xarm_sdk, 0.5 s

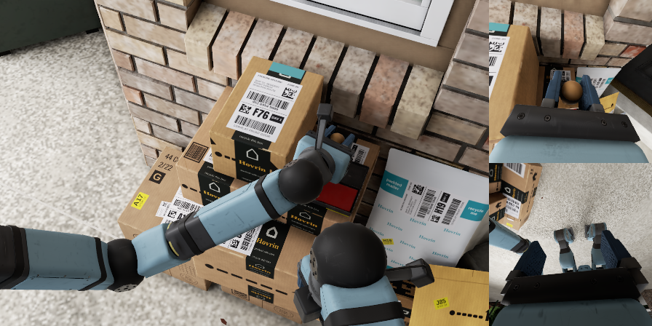R 563 19 1001, 0 0 -100, 0 -100 0, 94. L 767 361 855, 74 56 -37, 60 -80 0, 30. Camera 395 -155 1674, 18 54 -82, 94 -35 -2
right.set_servo_cartesian([562.7, 19.1, 1000.8, -180.0, 0.0, 0.0])
right.set_gripper_position(850)
left.set_servo_cartesian([766.6, 361.4, 854.6, -179.5, -68.2, 36.6])
left.set_gripper_position(271)

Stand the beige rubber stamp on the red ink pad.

right.set_servo_cartesian([562.8, 19.2, 1000.9, -180.0, 0.0, 0.0])
left.set_servo_cartesian([779.1, 360.2, 749.3, -179.7, -68.1, 36.6])
left.set_gripper_position(228)
